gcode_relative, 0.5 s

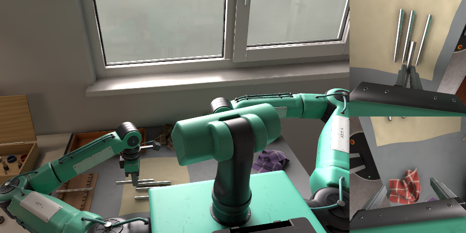R 457 -99 134, -1 0 -100, 100 -7 -1, 110. L 486 212 64, 0 1 -100, -100 8 0, 11. Base. Camera -327 146 829, 85 -10 -52, -14 -99 -4

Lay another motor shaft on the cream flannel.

T1 G91 G1 X0.0 Y-0.3 Z-0.1
T2 G91 G1 X-11.7 Y-56.9 Z-28.4 A0.0 B0.0 C0.0 S0.8
